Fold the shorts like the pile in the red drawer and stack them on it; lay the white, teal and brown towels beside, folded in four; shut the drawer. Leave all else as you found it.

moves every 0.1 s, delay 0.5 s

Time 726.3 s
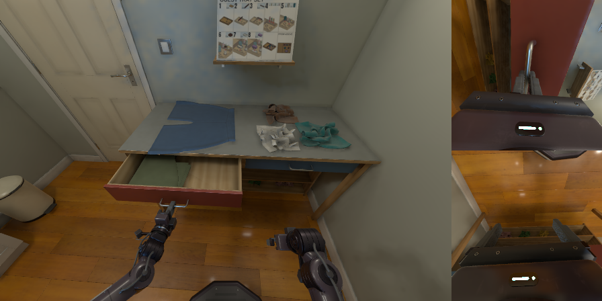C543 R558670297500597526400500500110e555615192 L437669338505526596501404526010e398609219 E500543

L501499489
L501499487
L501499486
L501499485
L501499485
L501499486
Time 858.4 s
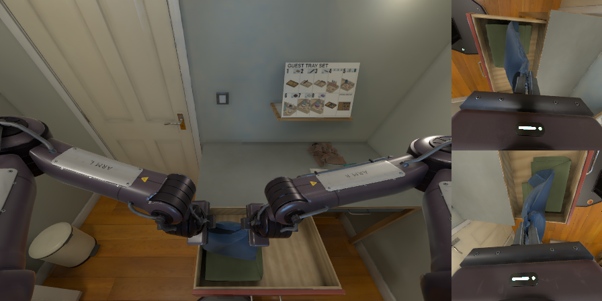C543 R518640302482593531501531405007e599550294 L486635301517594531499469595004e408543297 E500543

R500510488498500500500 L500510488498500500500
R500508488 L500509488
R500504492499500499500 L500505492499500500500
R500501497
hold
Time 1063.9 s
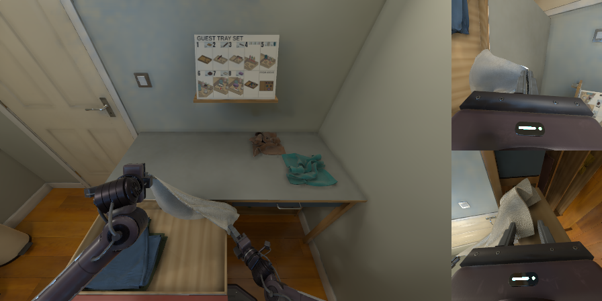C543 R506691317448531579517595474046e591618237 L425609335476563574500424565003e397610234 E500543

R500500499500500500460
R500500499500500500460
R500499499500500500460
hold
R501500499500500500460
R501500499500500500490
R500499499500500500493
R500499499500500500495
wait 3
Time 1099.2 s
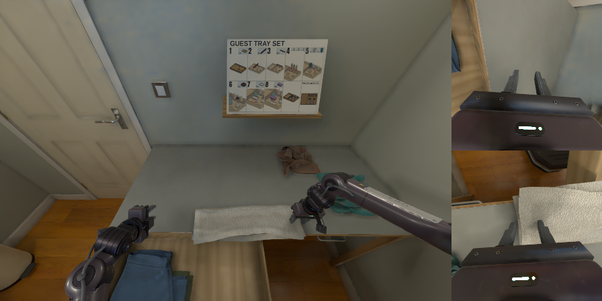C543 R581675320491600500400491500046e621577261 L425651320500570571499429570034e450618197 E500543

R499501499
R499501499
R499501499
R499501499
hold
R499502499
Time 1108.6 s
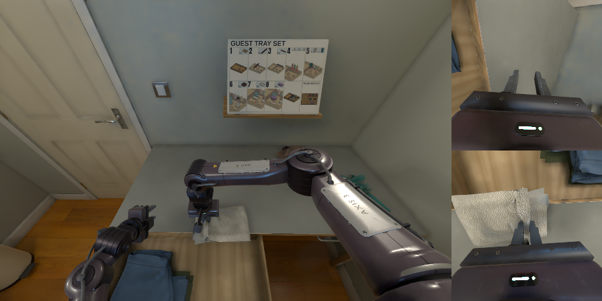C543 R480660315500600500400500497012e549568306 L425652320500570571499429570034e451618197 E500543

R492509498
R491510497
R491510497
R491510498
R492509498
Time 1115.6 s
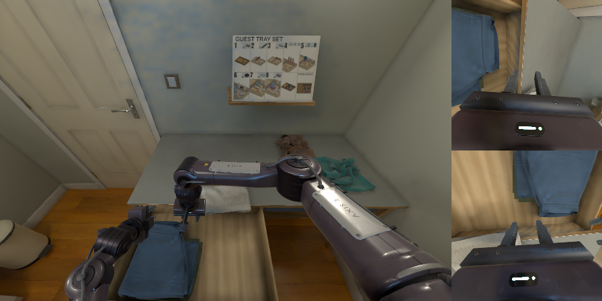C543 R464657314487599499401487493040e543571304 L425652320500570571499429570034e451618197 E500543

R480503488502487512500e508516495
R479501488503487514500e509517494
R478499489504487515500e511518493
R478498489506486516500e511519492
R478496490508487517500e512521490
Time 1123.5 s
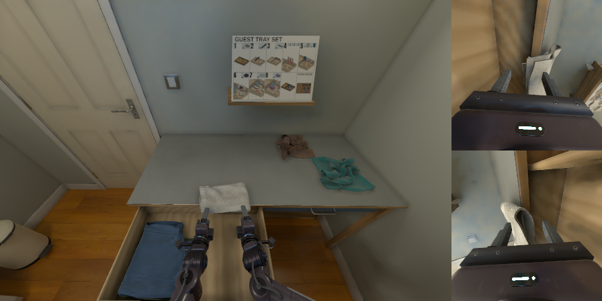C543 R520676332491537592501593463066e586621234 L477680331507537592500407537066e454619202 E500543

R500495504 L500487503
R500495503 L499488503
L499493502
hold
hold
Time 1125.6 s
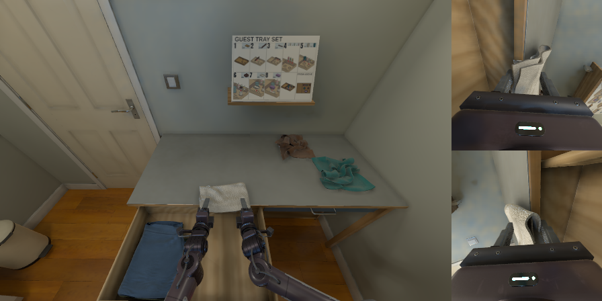C543 R520674340491537592500593463058e585621238 L477674340507538592500407538058e454621207 E500543

R500500500500500500491 L500499499500500500490
R499499499500500500491 L500499500500500500490
R499499499500500500490
R499499499500500500490 L500500500500500500490
R500500499500500500494 L500500499500500500491
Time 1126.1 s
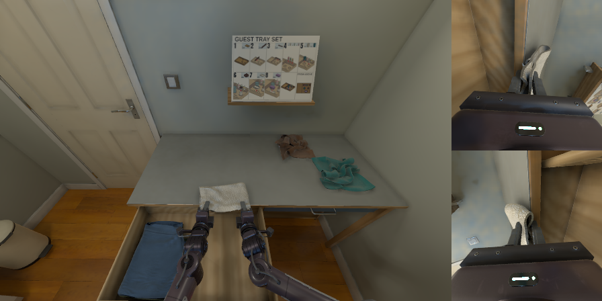C543 R520674340491537593500593463019e585621238 L477674340507538592499408538022e454622207 E500543

R500500500500500500491 L500500499500500500491
R500499500500500500491 L500500500500500500491
R500499500500500500491 L500500500500500500492
hold
R500500499500500500494
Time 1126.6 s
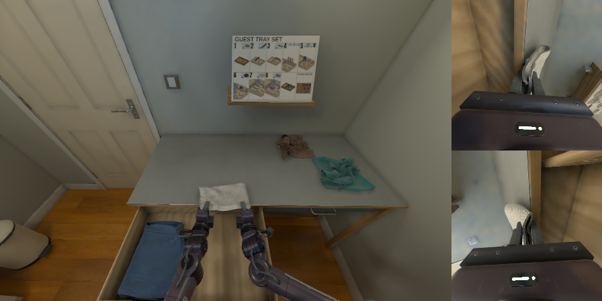C543 R520674340491537593500593463019e585621238 L478674340507538592499408538018e454622207 E500543

R500499499500500500494
R500499499500500500494
hold
R500500499500500500495
R500500499500500500495
R500500499500501500495
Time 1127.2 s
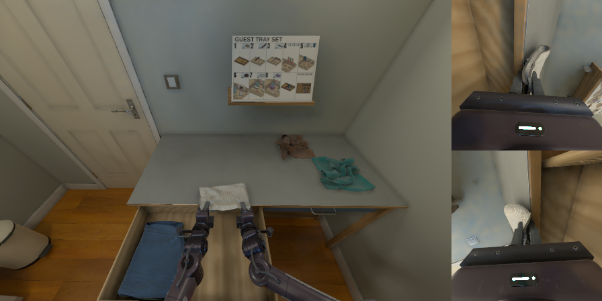C543 R520674340491537593500593463012e585621238 L478674340507537592499407538016e455622207 E500543

hold
hold
hold
hold
hold
hold
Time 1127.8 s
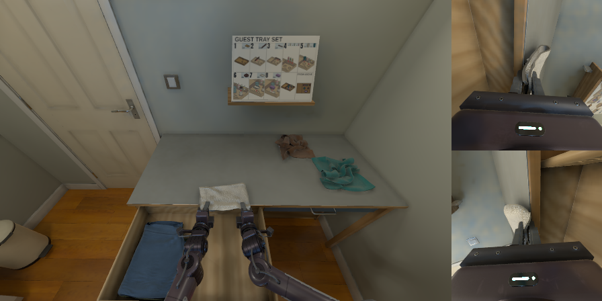C543 R520674340492537592500593463010e585621238 L478674340507537592499407538017e455622207 E500543

R500494497 L500495497e503498496
R501488494 L501489494500501501500e503497492
R502486492 L501487492
R502486492501501499500 L501486492
R501486492 L501486492
R501487492 L500486492
R503488488499501500500 L502488487499500501500e494495489
R505488482498501500500 L504488482498499501500e490495488
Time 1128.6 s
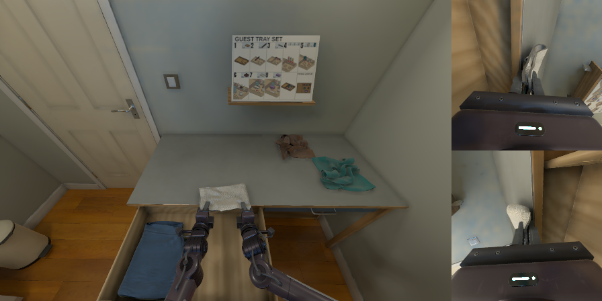C543 R520671338492538592500593462010e586621237 L478671338508538592500407538016e455621205 E500543

R506488480497501499500 L505488479497499500500
R506488479497501499500 L505488479496499500500
R505488480497500500500 L504488481497499501500
R505489481497500500500 L505489481497500501500
R505489480497501499500e509494494 L505489480497500500500
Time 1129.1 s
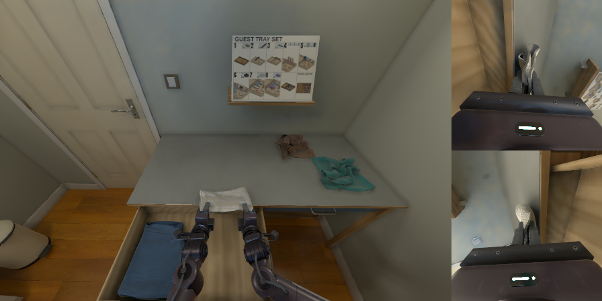C543 R522664333493539592500592461010e589619234 L479664333507539592501408539016e454618199 E500543

R505491481497501499500 L504491482497499500500
R504504491496501500500 L504503491497499500500
R503517501496501500500 L503517500496500501500e499507509
R503522506496501499500 L503523505496500501500e493513515
R503524506496500499500 L503524506496499500500e497511515
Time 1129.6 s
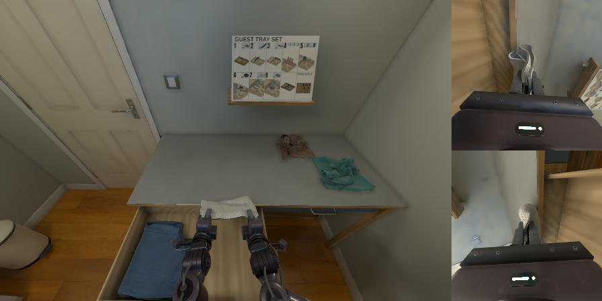C543 R525657322494544589500590456010e595616229 L482658322506545589501411545016e453613191 E500543

R503523505496500500500 L502523505496499500500
R504523504496501500500 L503523504496500500500
R504523504495501500500 L504523504496500500500e500509515
R503521504495500500500 L503521504496499500500e495510517
R501513502 L500513502e495506511
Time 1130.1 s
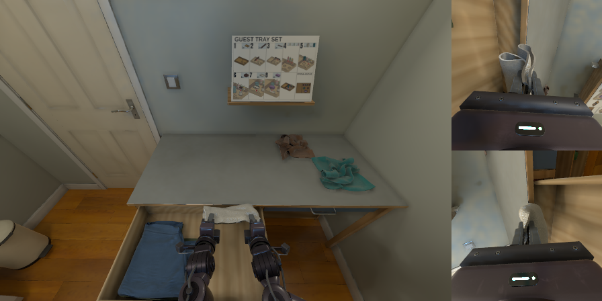C543 R527664320496550586500586450010e596615228 L485664320505551586501414551016e453613191 E500543

R500504500
hold
hold
hold
hold
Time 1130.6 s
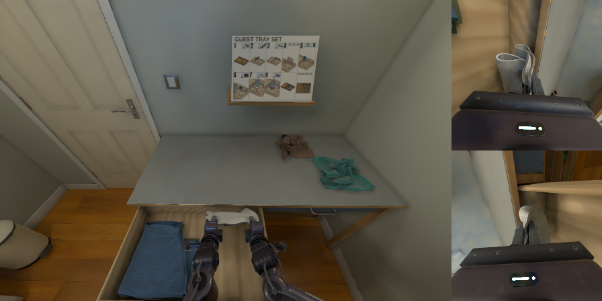C543 R529676323496557582500582443010e595616230 L487676323504557582500418557016e453618199 E500543

hold
hold
hold
hold
hold
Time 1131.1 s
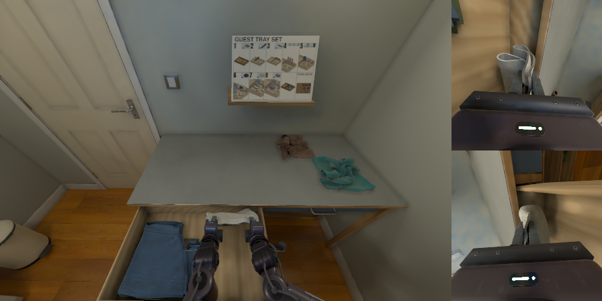C543 R529677323496557582500582443010e595616231 L487677323504557582500418557016e452619200 E500543

hold
hold
hold
hold
hold
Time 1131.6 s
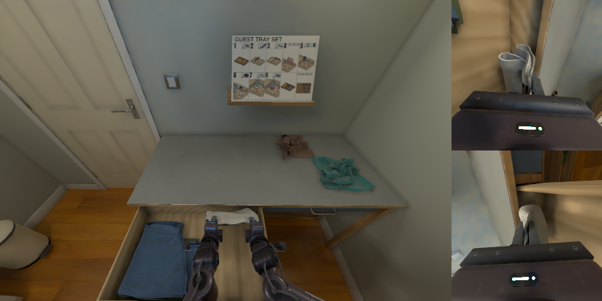C543 R529677323496557582500582443010e595616231 L487677323504557582500418557016e452619200 E500543

hold
R500504501499501499500 L500505502499500501500
R500510503497501499500 L500510504498500501500
R500512504497500500500 L499511504497500500500
R500511504497500500500 L499511504
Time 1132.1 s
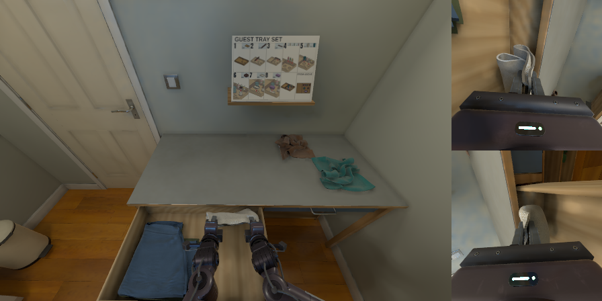C543 R529677323496557582500582443010e595616230 L487677323504557582500418557016e452618200 E500543

R500511504497500500500 L500510504498500500500
R500511503497500500500 L500510502497500500500
R499511496496500500500 L499511496496500500500
R499511489494500500500 L499512490495500500500
R499512486494500499500 L499512487495500500500
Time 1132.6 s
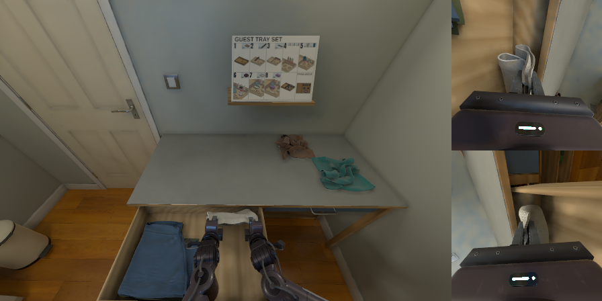C543 R529681325497559581500581441010e594617231 L487681325503560580501420560016e453620202 E500543

R500512486494500499500 L499512486495500500500
R500511487494500500500 L499512486494500500500
R499511488494500500500 L499511487494500500500
R499511487494501500500 L499510488494500500500
R500509487494500500500 L499509487494500501500
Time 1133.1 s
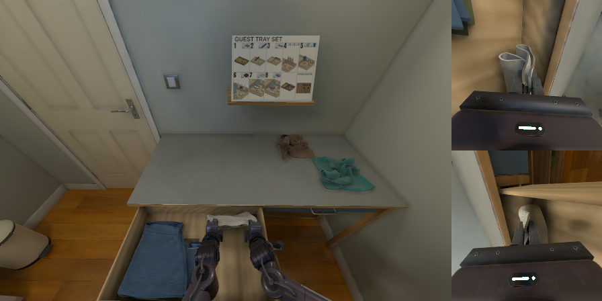C543 R529688323497565576500576435009e593617232 L487688323504565576501424565016e454621204 E500543

R500509487493500500500 L499509487494500501500
R500509487493500500500 L499509487494500500500
R499509487493500500500 L499509487493500500494
R499509487493500500500 L499509488494500500494e497501500
R500509487493500500500 L499509488494500500494e494502501
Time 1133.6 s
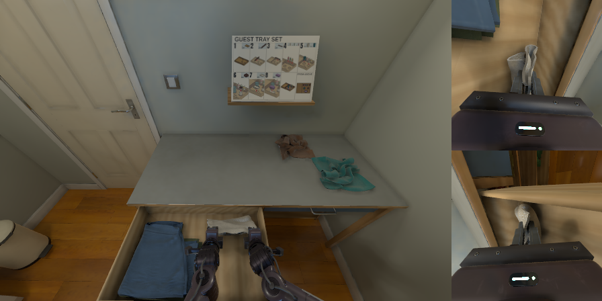C543 R529694316497573569500569427009e593618230 L486694317503573568500432573015e454620203 E500543

R500509487493500500500 L499509487493500500500e494502502
R499510488493501500500 L499510488493500500500
R499511489493501500500 L499511489493500500500
R500510489493500500500 L499511489493500500500
R500510488493500500500 L500511488493500500500
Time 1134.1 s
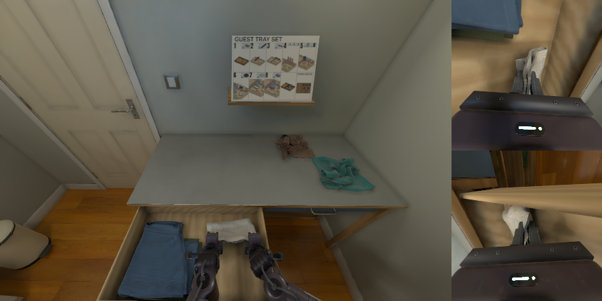C543 R529699310497581559500559419009e593617228 L486700310503580559501441580012e454619202 E500543

R500511488493500500500 L500511489493500500500
R500510489493500500500 L499511489493500500500
R499506493 L499507493495500500500
L499503496
hold
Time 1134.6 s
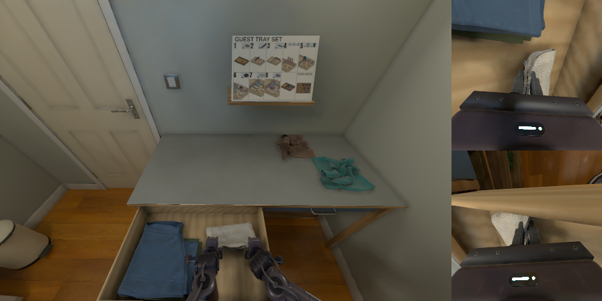C543 R529705304497587549500549413009e592617226 L486705304503587549501451587012e453620203 E500543

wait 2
R500501497498500500507 L499502497498500500504
R500501497498499500510 L499501497498500500510
R500500497498499500506 L499500497499500500503
R499499498499500500506 L499500496499500500510
R499498499 L499500496
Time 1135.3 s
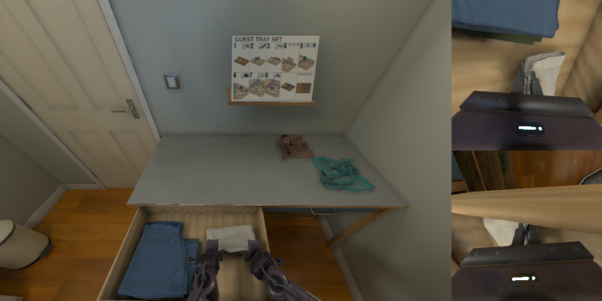C543 R529708301497590543499543410010e591618225 L487708301503590543500457590012e454620204 E500543

R499498498499500500510 L499498499499500500507
R499497498 L499498499
R499497498 L500498498
R499498494499499500500 L500498494499500500500
R499497490 L499497490498500500500
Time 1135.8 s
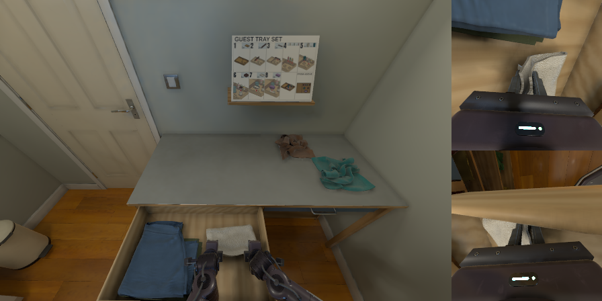C543 R529708300497591542500542409019e592618225 L486708300504591542500458591022e454620203 E500543

R500497489498500500500 L499497488498500500500
R500498488 L500498487498500500500
R499497488498500500500 L500498488498500500500
R499498488497500500500 L500498489498500500500
R500499493 L499499493
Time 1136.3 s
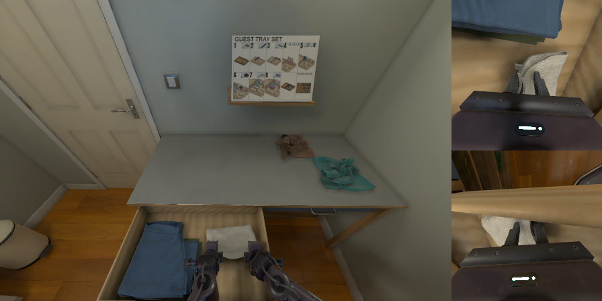C543 R529707298496592540501540408030e592617224 L486707298503591540500460592029e454620202 E500543

L499499497
hold
R499499500
hold
R499498499 L500498500
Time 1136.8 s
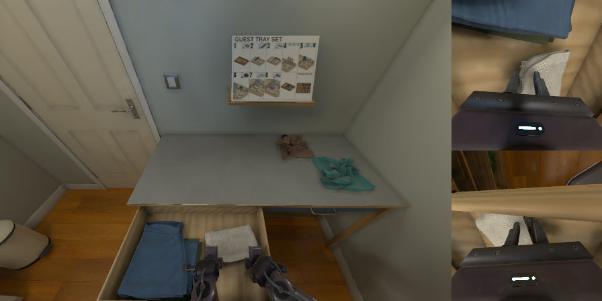C543 R529706292496593536501536407030e594616222 L487706292503593537500463593029e453618199 E500543

R499490499501500500500 L500490500
R500482500501500500503 L499482500500501499503e500497495
R500479500 L499479500
R499478499501500501504 L499478500500500499504
R499478500 L499478501
R500477502 L498478502
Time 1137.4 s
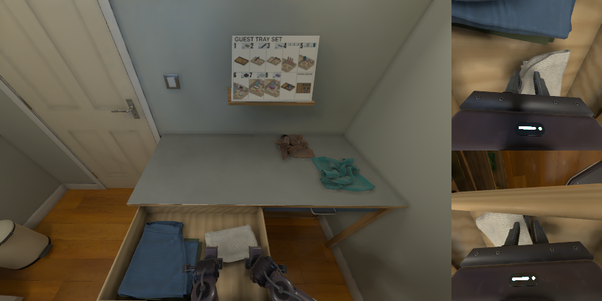C543 R529705292496593536500536407030e594616222 L486705292503593537500463593029e452618198 E500543

R502474509 L494474508
R503470515 L488470516501500500500e497504506
R504469519 L486469519
R504469519 L485469519
R504468519 L485469519
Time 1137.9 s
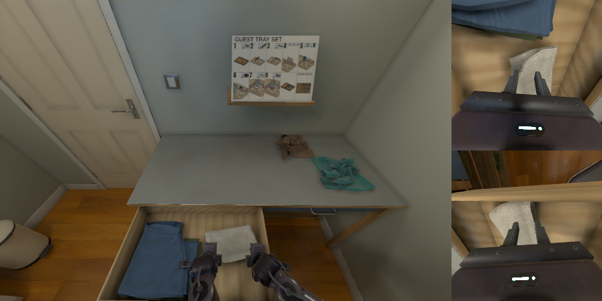C543 R529693292495593537500537407034e598613221 L486693293505593537500463593033e451617196 E500543

R505468518501500500503 L486469519500500500503
R505469518 L485469519
R505469519500500500500 L485469520
R505468519 L485469520e455507552
R504471517 L486471518e449500549
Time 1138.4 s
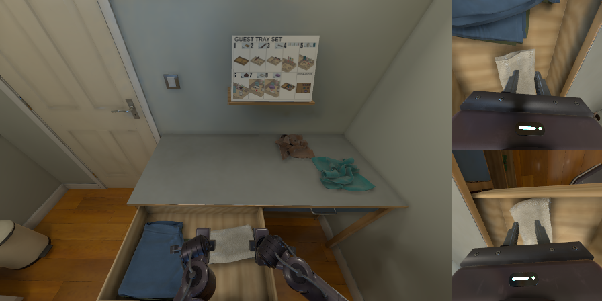C543 R531677302495593537500537407034e597613218 L480677302505593537500463593033e448619200 E500543

R502482510 L490483510e469497529
R501494502 L497494502
L501498498
hold
hold
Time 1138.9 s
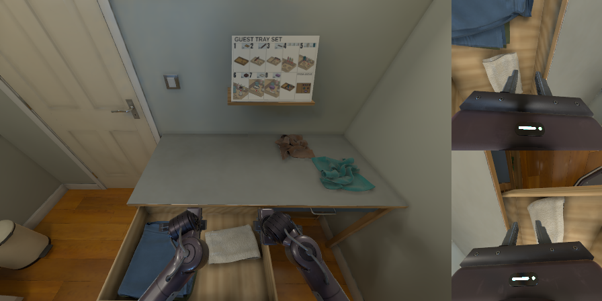C543 R535659312495593538500538407037e578620211 L472660313505593538500462593036e433625222 E500543

hold
hold
hold
hold
hold
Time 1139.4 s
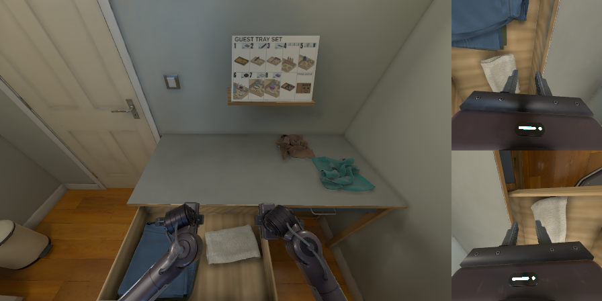C543 R535656314495592538500538407037e572622212 L470657315505593537500463593036e424624229 E500543

hold
hold
L501499500
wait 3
B500498500
B502491498
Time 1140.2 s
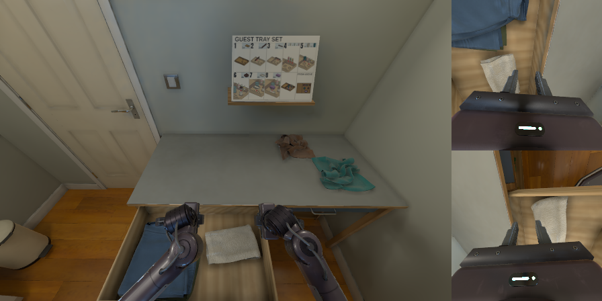C543 R535656314495592538500538407037e573622212 L470657315505593537500463593036e424624229 E500543

B504481496
B506471494
B508462493
B510454491
B511448490
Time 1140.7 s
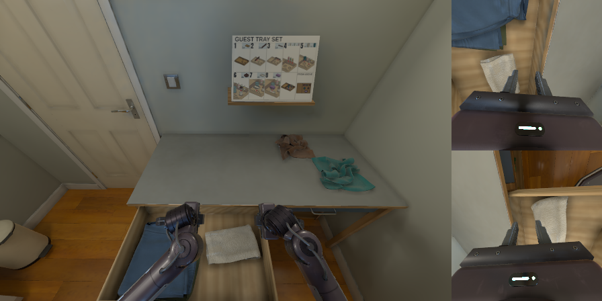C543 R535656314495592538500538407037e573622212 L471657315505593537500463593036e424624230 E500543

B512444489
B513441489
B513439488
B512439488
B512441488
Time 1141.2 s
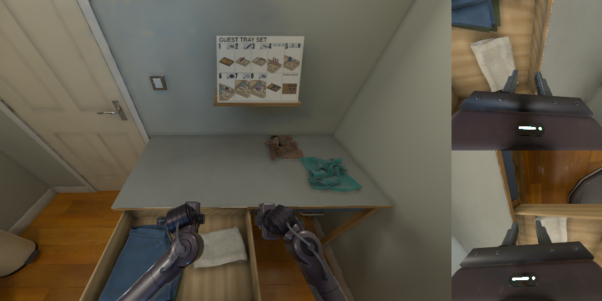C543 R536656314495593538500538407037e573622212 L471657315505593537500463593036e425624230 E500543

L500499498 B512444489
B511448490
B510454491
B508462493
B506471494
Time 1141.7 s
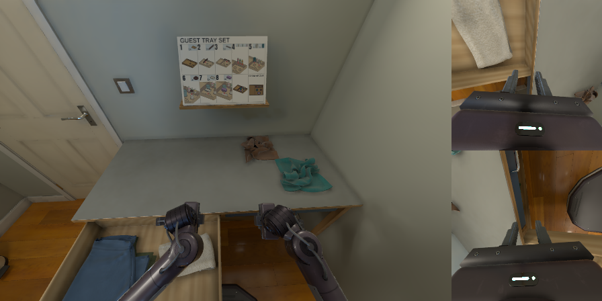C543 R535656314495593538500538407037e573622212 L471657315505593537500463593036e424624229 E500543

B504480496
B502490498
B503497497
B511501491
B522502481
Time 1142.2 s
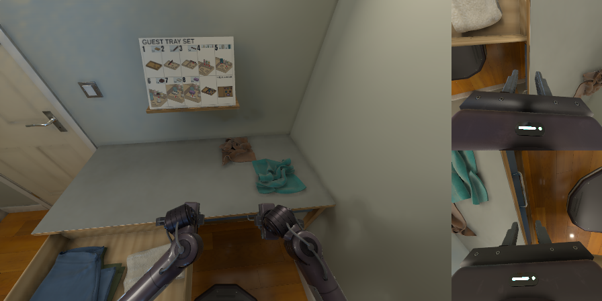C543 R535657314495593538500538407037e571622212 L470657314505593537500463593036e423624229 E500543

B533503471
L501502504 B541502463
B547502457
B551502454
B552502453
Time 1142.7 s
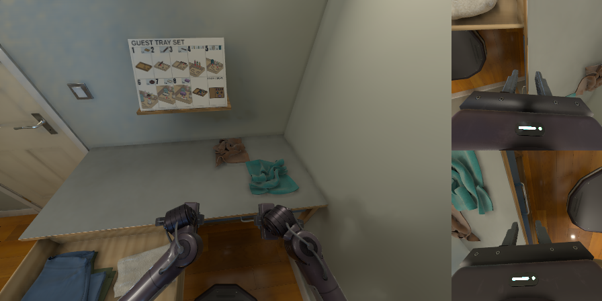C543 R535656315495592538500538408037e573622214 L471656315505593538500462593036e424624231 E500543

B549502456
B544502460
B538502465
B529502473
B519502483
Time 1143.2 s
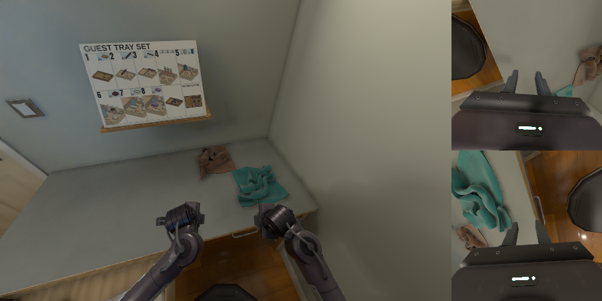C543 R535656314495592538500538407037e573622212 L471657315505593537500463593036e425624230 E500543

B508501493
hold
hold
hold
hold
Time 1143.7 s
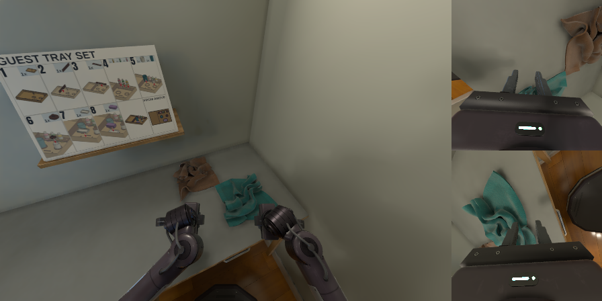C543 R535656313495593537500538407037e573622210 L471657314505593537500463593036e424624228 E500543

hold
hold
hold
hold
hold
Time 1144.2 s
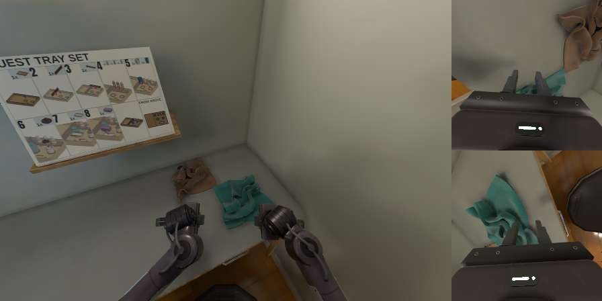C543 R535656314495592538500538407037e573622213 L471657315505593537500462593036e424624230 E500543

R494500500499505502500 L502500508498506502500
R488501502497511504503 L503500518497513505503
R485501503496512505500 L503500522496515505500
R485501502497512505505 L504501521496514505505
R485500500497512505500 L504500520496514505500
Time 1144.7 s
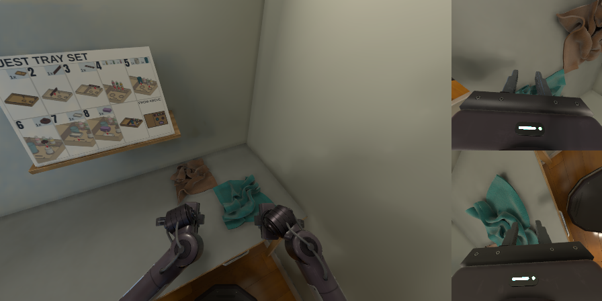C543 R535656314495592538500538407037e573622212 L471657315505593537500463593036e424624230 E500543

R486500500497512505506 L503499519497515505500
R485500501497512505500 L504500519497515505500
R485501501497512505500 L503500520496514505503
R486501502497513505500 L503500521496514505500
R486501502497513505500 L504500521497515505500
